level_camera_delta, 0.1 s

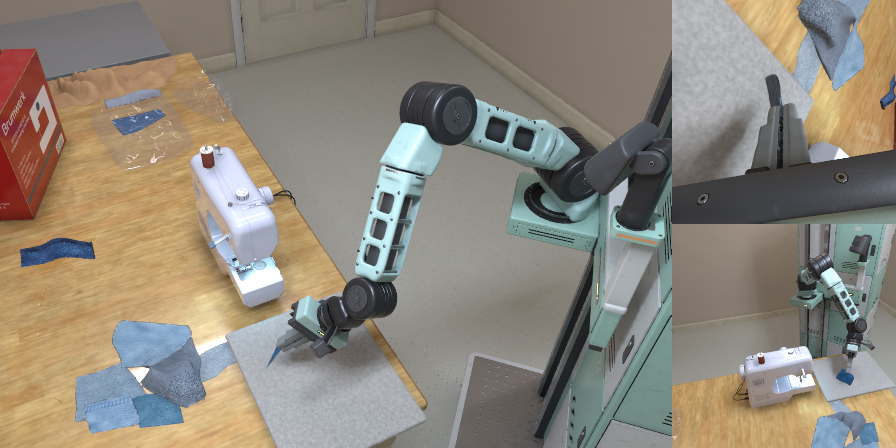R -89 1012 752, -70 71 9, -70 -71 8, 2. Camera 1105, 1 68 73, 100 -1 0

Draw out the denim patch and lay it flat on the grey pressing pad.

R500500500500500500498
